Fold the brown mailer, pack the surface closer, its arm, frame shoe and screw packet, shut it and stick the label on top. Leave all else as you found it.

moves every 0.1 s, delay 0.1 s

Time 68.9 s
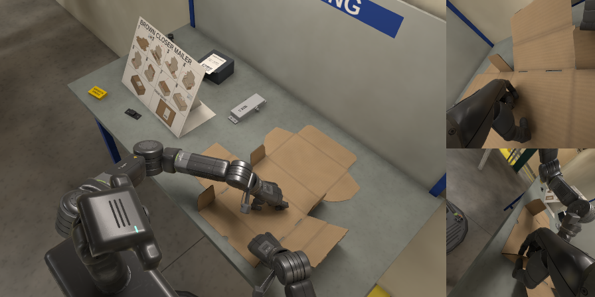C553 R528767346516598514434500575000t518533606i520551607m506544574r490540565l478539559e555744252 L537780392501600500400501503028t516483607i516424608m506456574r490460566l479461559e439741419

Rt503523486i504484488m500500497r500500497l501501497
Rt503523486i504483487m500500497r500500497l501501497 Li499498501
Rm500500497
Ri504482486m500500497r500500497l500500498
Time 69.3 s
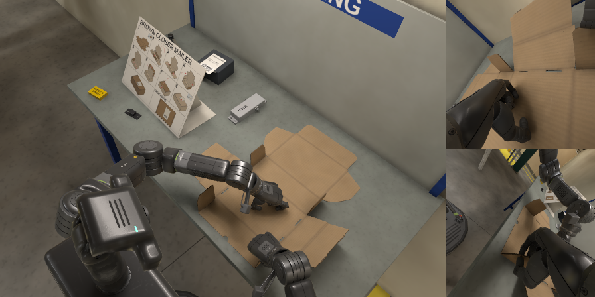C553 R527767346516598514434500575000t518536606i520550606m506545571r490540561l479540555e555744252 L537780392501600500400501503028t516483607i516424607m506456574r490460566l479461559e439741419

Rm500500497l500500498
Rt503522485m500500497r500501497l500500498
Li499498501
R504497503m500500497r500501498l500501498
R508492508
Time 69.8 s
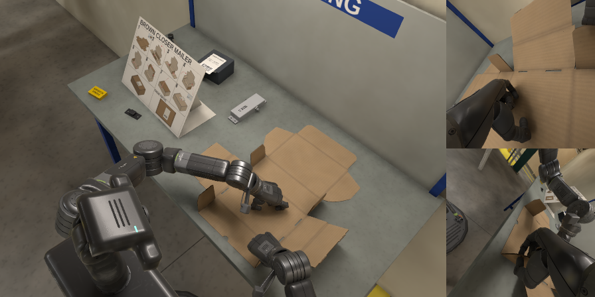C553 R528767346515598514434500575000t518536606i520550606m506546568r490541558l479540552e555744253 L537780392501600500400501503028t516483606i516423607m506456574r490460566l479461559e439741419

R513488514500500500500
R518486519m500500497r499501499l500501499
R521487523 Li499498502
R523490525
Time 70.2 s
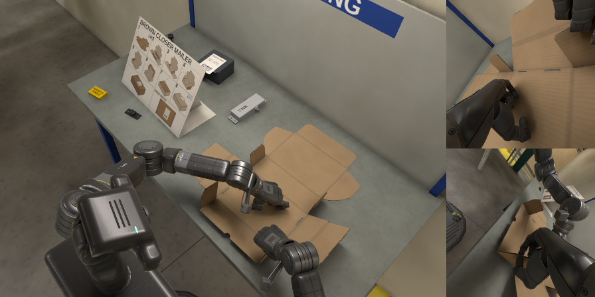C553 R534762352515598513433500575000t519535607i520549606m506547566r490542556l478542551e557742259 L538780392501600500400501503028t516482606i516423607m506456574r490460566l479461559e439741419

R523496525
R522501524 Lt503502501
R518504519t502523484m500499498r500501499
Lt503503501
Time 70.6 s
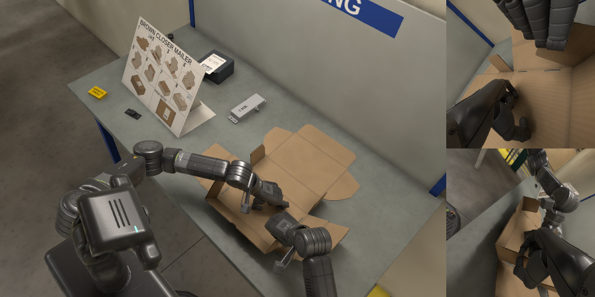C553 R542761361515598514434500575000t518535606i520549606m506546564r490542556l478542551e558741267 L538780392501600500400501503028t516482606i516422607m506456574r490460566l479461559e439741419

R504502504
hold
Li500499502
Rt502520487i503485488
Rt502518492i502488497m500498504r500500501
Rt501504509i498508515m499498523r500495511l501497504 Lt502503501
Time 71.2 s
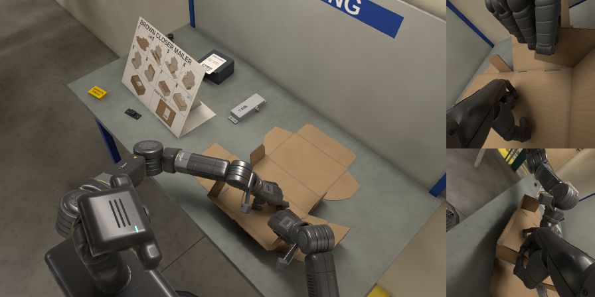C553 R542761361515598514434500575000t518535606i520549606m506545563r490543556l478542551e558741267 L538780392501600500400501503028t516483606i516423608m506456574r490460566l479461559e439741419

Rt498476519i499537521m498515550r499500541l504493524
Rt497459517i501552514m497547556r496538564l501510550 Lt502504501
Rt498455507i503543503m498565544r497568553l494549552
Rt499472498i502517497m499554516r499563525l489567529 Li499499501
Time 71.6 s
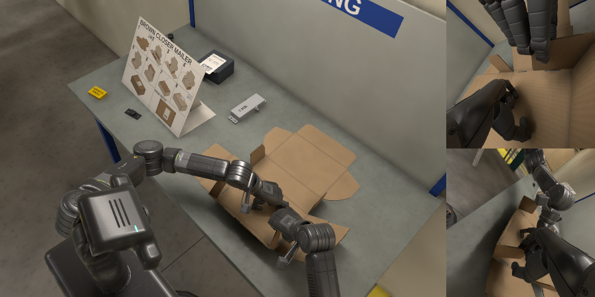C553 R542761362515598514434499575058t516508626i520596627m504565619r489555612l480538589e558741267 L538780392501600500400501503028t516483607i516423608m506456574r490460566l479461559e439741419

Rt499487497i500504499m501536501l494549505
Rm502523497r501511498l498524493
Ri497501500m503520497r500504499l500509495
Ri499501500m501503499
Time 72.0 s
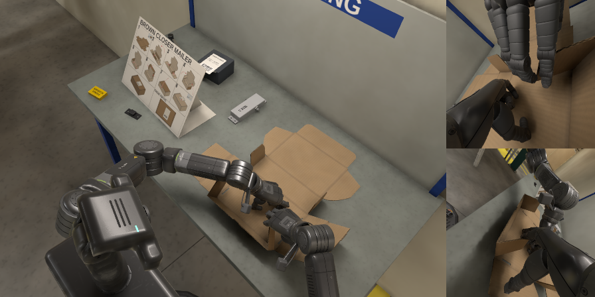C553 R543762362516598514434500575096t515488623i522605624m504611625r488606622l472600605e558741267 L538780392501600500400501503028t516483607i516423608m506456574r490460566l479461559e440741419

Rm500494501
Rm500492501
hold
Ri500501500
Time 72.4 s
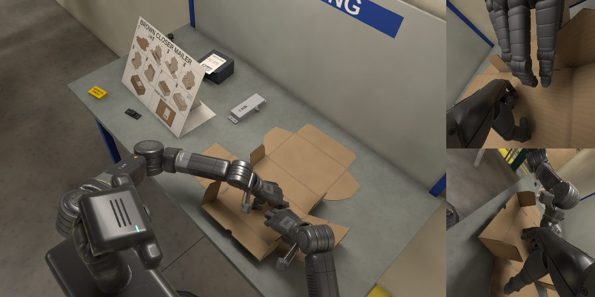C553 R543762361515598514434500575096t515488623i521605625m504608625r487607622l472601604e558741267 L538780392501600500400501503028t516483607i516423608m506456574r490460566l479461559e440741419

hold
R502490502498502502500 L497507500
R507470507494505507500 L498495500500498501500t503504500
R509456510492509511500 L495487506
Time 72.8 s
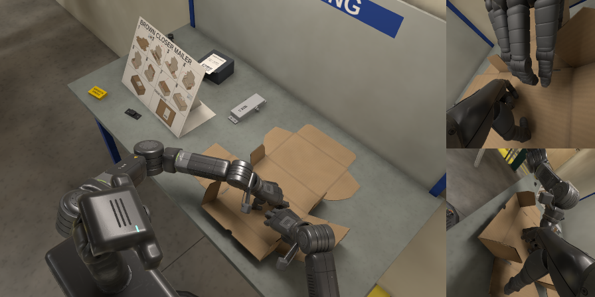C553 R543759362513598512435500576096t515488623i521606624m504607625r487607622l472601604e559739271 L538779392500600500400500503029t517483607i516423608m506456574r490460566l479461559e440741419

R505456508493513511500 L486485518t500501500
R498467504495515508500 L476490528t498498499i500501499
R490482500498517505500 L472495530
R485494497501518502500 L473500531t498498499
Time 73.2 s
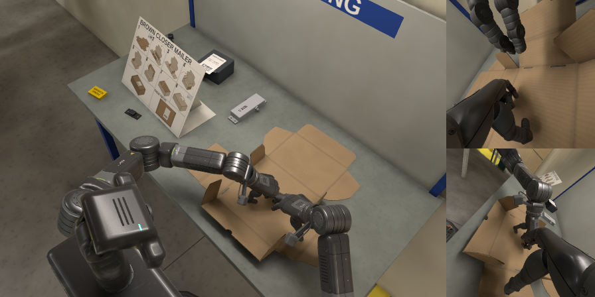C553 R545744365501600502451499587096t515488623i521606624m504607625r487607622l472601604e561732276 L531775400500600500400500501031t517485607i516422608m506456574r490460566l479461559e431738423

R484500495502519501500 L474504531
R484501495502519500500 L479508525e475496506
R483502496502519500500 L489510513
R483502495502519500500 L496512504
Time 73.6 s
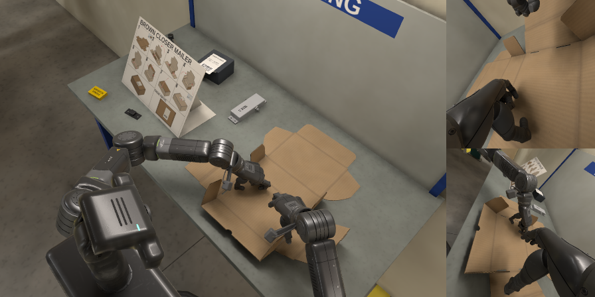C553 R538743363500600504476496597096t515488623i521606624m504607625r487607622l472601604e560734272 L522778411500600500400500501029t516483607i516423608m506456574r490460566l479461559e421737426

R484502495502519501500 L500513499
R483501495503519500500 L500511499
R483502496502519500500
R484502497502519501500
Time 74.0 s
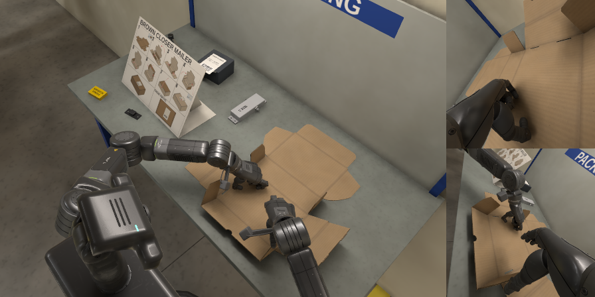C553 R531744361502600508503492600096t515488623i521606624m504607625r487607622l472601604e560736272 L522780412501600501400501501028t516483606i516423607m506456574r490460566l479461559e421738425

R485503498502519501500
R484505499502519500500
R484508501502519500500
R484513504502518499500
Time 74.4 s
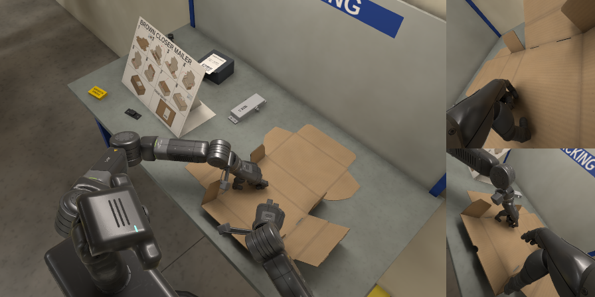C553 R524746360504599510531489595096t515488623i521606624m504607625r487607622l472601604e557739279 L522780412501600501400501501028t516483606i516423607m506456574r490460566l479461559e421738425

R484518507502518499500 Lt501501501
R484522508502519499500
R484523509502519498500
R485525510503518498500e482515526 Li500500501
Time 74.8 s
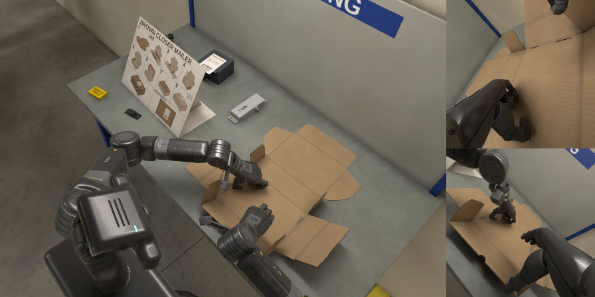C553 R518754363508599512555486582096t515488623i521606624m504607625r487607622l472601604e551746290 L522780412501600501400501501028t516483607i516423607m506456574r490460566l479461559e421738425

R488531510503516498500e482516518
R497535513503512498500e486516507
R512533519502506497500e494510496
R520521521e501502494
